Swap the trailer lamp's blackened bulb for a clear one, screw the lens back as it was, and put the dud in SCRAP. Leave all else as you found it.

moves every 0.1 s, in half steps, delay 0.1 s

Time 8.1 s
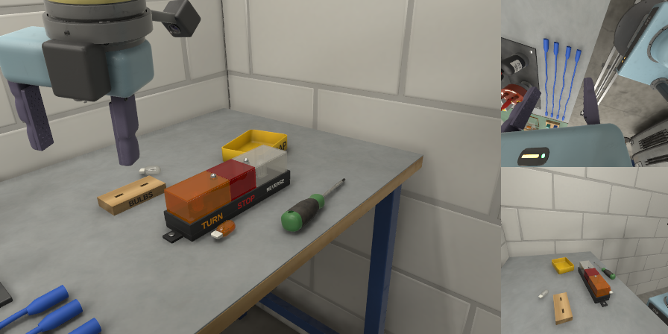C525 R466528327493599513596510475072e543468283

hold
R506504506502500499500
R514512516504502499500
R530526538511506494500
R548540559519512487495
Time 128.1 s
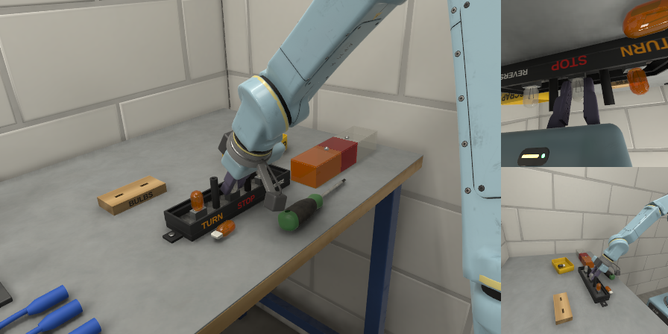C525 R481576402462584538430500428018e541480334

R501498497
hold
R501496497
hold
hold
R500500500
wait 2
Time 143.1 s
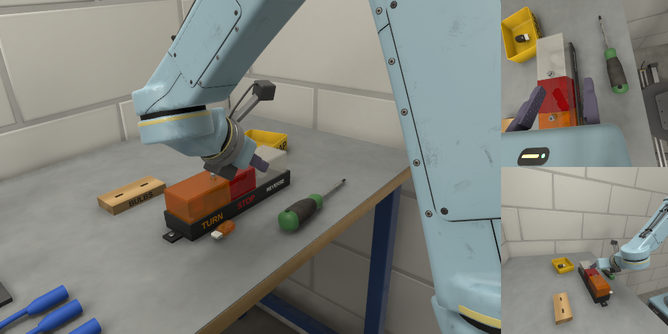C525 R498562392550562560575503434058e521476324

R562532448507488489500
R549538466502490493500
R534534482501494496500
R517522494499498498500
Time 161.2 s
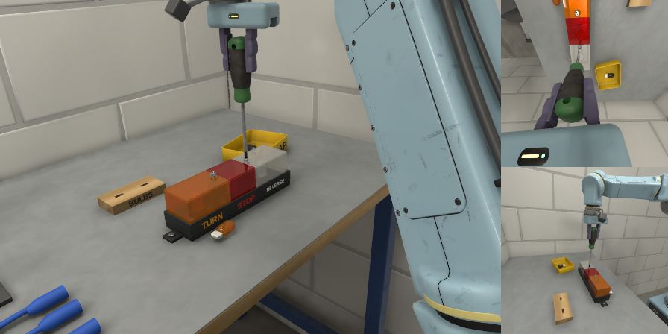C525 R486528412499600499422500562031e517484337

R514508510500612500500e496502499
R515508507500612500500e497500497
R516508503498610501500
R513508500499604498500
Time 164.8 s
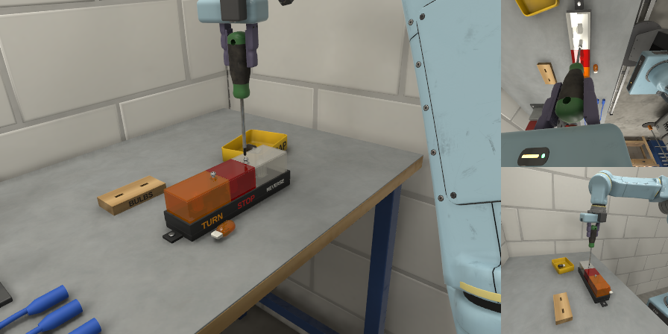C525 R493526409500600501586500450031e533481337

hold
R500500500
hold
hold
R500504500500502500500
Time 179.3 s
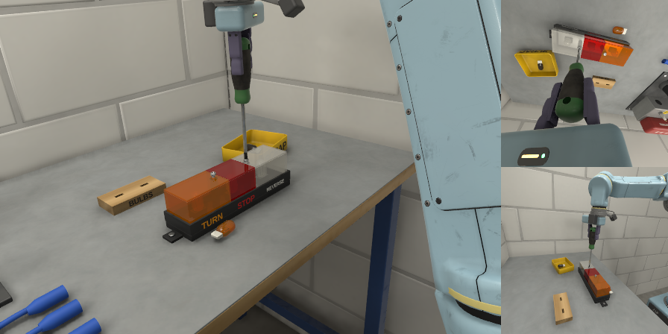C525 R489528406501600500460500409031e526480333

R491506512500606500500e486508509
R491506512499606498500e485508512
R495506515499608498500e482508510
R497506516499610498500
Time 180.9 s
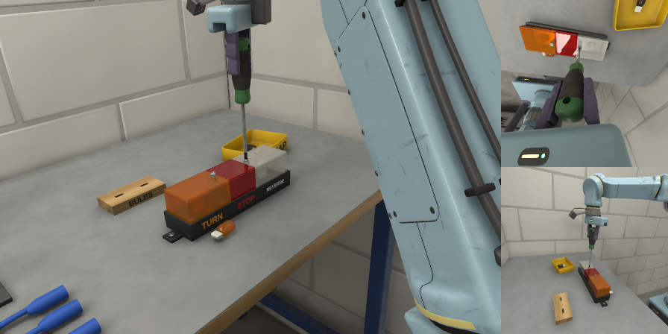C525 R491528414498600500543500590031e513483335

R499486498499502498500
R498486501500472500500
R492494503500446500500
R490498501500420500500
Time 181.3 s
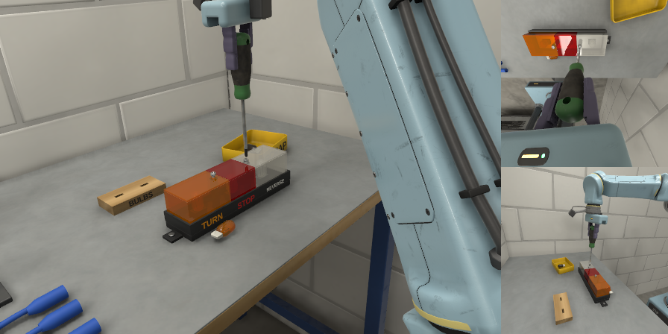C525 R491526414499600500547501588031e513484335

R487500498500402500500e515504512
R487502498500394500500e516502509
R486500496500392500500e513500506
R487498492499390498500e511498502
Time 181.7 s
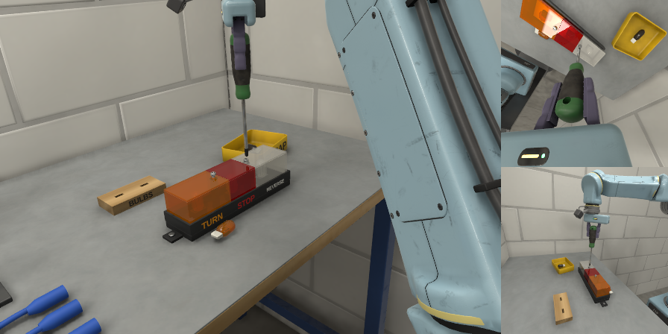C525 R489527414499600499481501598031e515484337

R490500489499392498500e510498499
R491500486500390500500e513496495
R495500487500390500500
R499498485500390500500
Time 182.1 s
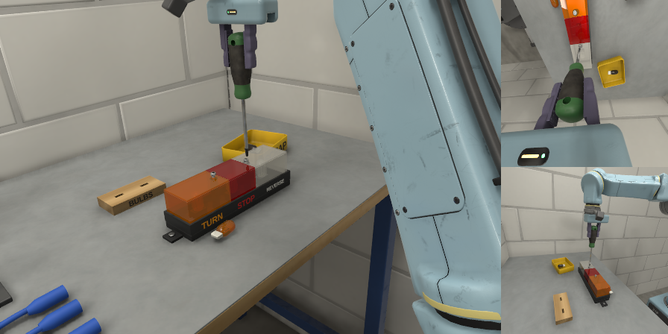C525 R486527412500600499415501552031e518484337

R501500485500388500500
R504500486500390500500
R506500487502394499500
R509498488502396499500
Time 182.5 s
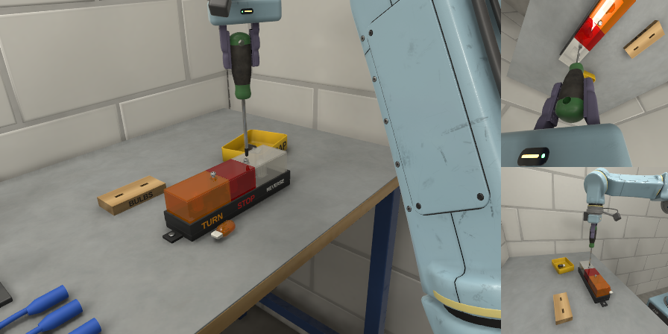C525 R486527409501600499404500471031e521482335

R509498490499394498500
R511500494499394498500
R513502495500396500500
R516500497500398500500
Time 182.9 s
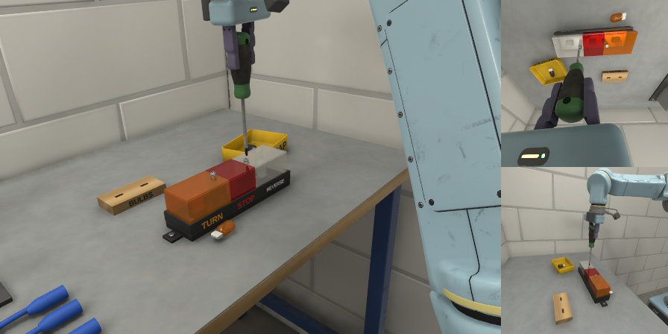C525 R488527407502600500452500412031e525480334

R513500502500400500500
R512498504500400500500e524502507
R513498506500398500500
R512500509500398500500
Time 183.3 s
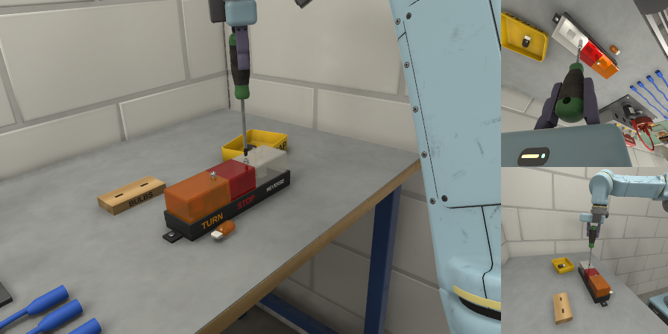C525 R491526407501600501526500403031e529480334

R509500507500406500500
R507500508500422500500
R505500507500446500500
R501500504500472500500
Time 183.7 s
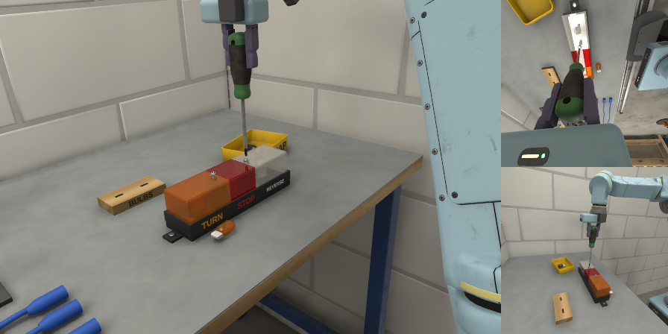C525 R493526408500600501581500442031e533481336

hold
hold
hold
hold
R499504498500502500500
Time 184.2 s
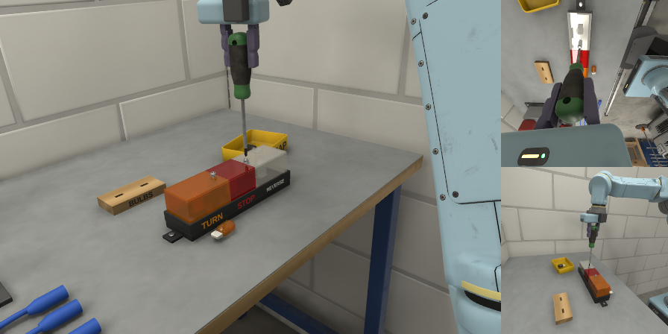C525 R493526409500600501588501452031e533481336

R499508498500504500500
R500510500500504500500
R500510500500508500500
R499508496500526500500
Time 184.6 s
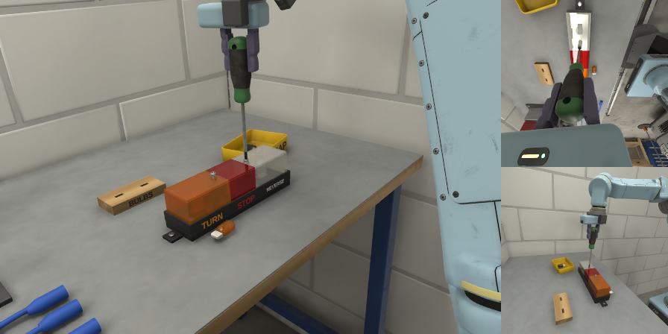C525 R493528409500600501586500450031e533481336

R495506493500550500500
R493506492500574500500
R491506493498592501500
R489506493498598501500
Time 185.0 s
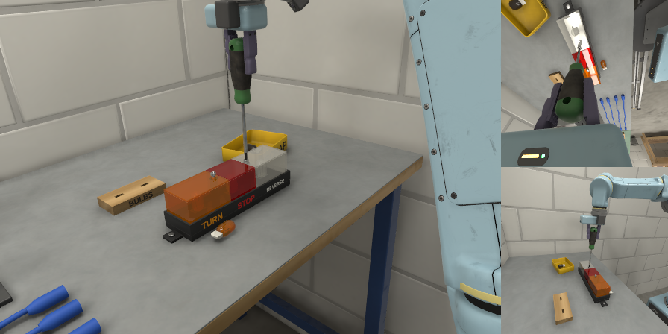C525 R493528407500600501557501418031e532480334

R486506496500600500500
R484506497500602500500
R485506501500602500500
R486506503500602500500e487504505
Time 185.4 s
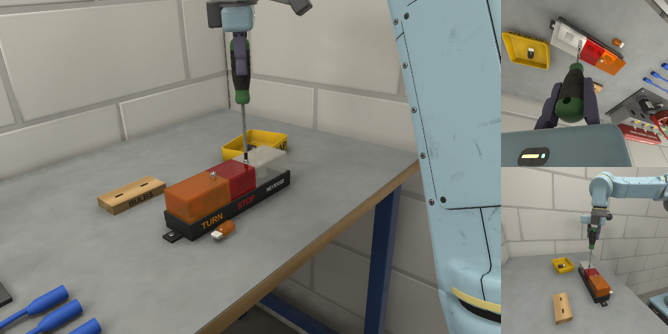C525 R490528406501600500486500401031e528480333

R487506507500602500500
R488506508500606500500
R489506510500606500500
R492506513500606500500
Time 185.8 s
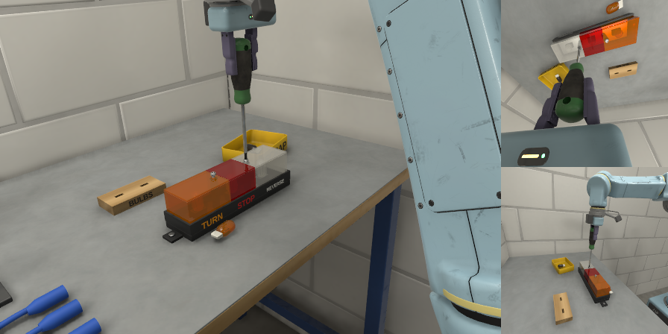C525 R487529407501600500421500438031e524481334

R495506515500608500500
R497506516499610498500
R500500500500490500500
hold
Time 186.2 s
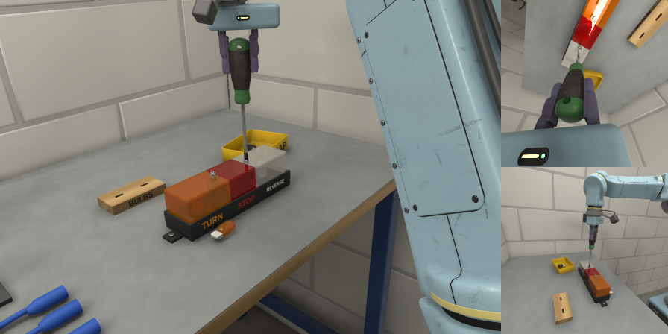C525 R486529410500600499400500504031e520482335

hold
hold
R500500500
hold
R500494500
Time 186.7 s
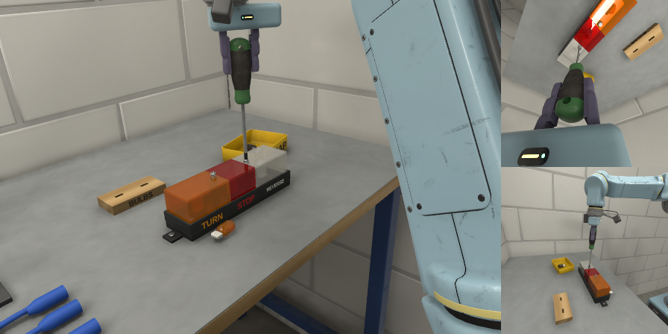C525 R486529409500600499402500479031e521482335

R497488499
R499480498
R499474496502498499500
R497478492502482499500
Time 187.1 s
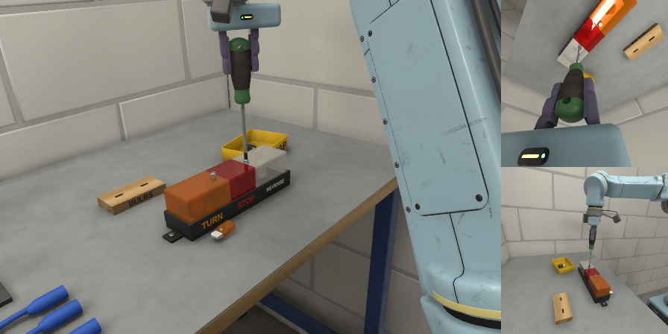C525 R486528409500600499402500478031e521482335

R494496489499460498500
R495498479500430500500
R493496473500406500500
R492496471500396500500
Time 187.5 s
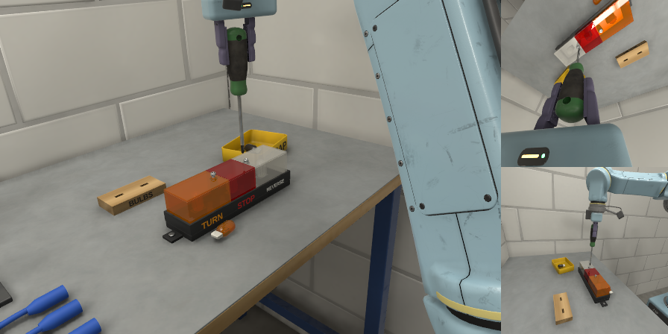C525 R485525406501600500413500451031e522481333

R493496473501394497500
R496498476501392497500
R495500479500392500500
R496502482500392500500
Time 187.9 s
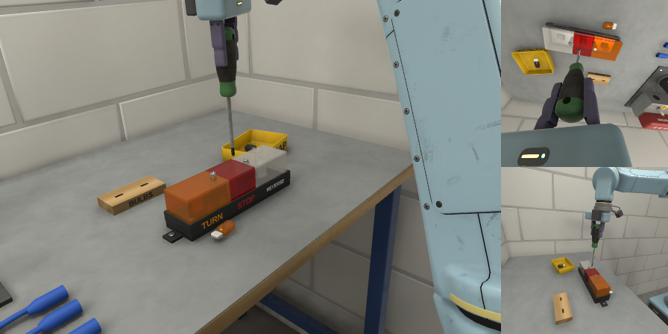C525 R483524400501600501474501404031e524478329

R497502484500394500500e518496496
R493502487500392500500e518498502
R493504492500394500500
R491504493500410500500
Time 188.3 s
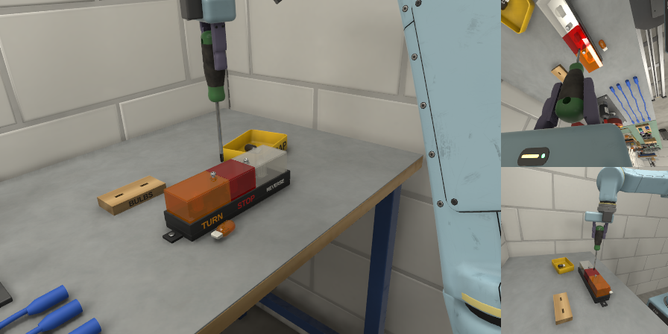C525 R482524397500600501552501415031e528477328

R494504494500432500500
R497502497500462500500
hold
R499500503500498500500
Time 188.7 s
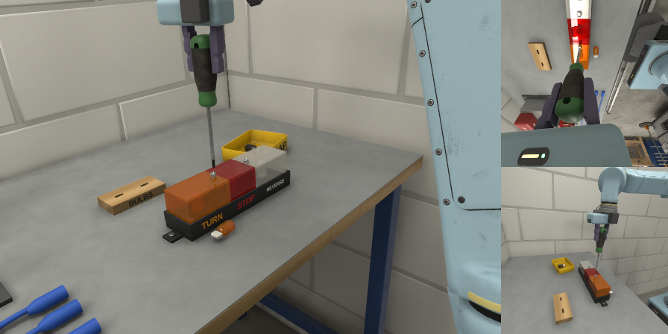C525 R481525395500600501587501451031e529477328

R498498501
hold
hold
hold
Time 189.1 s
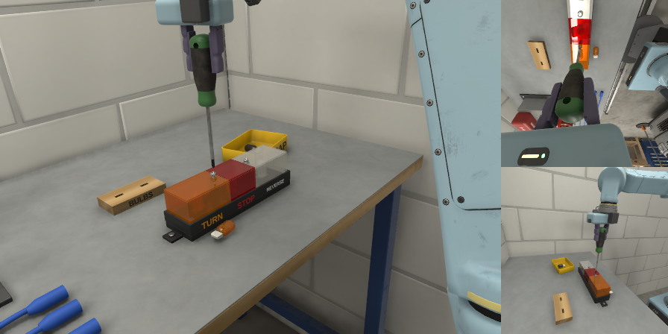C525 R481525395500600501588501452031e529477329

R499504498500502500500
R497506497
R497508497500502500500
R499508498
R500510500500502500500
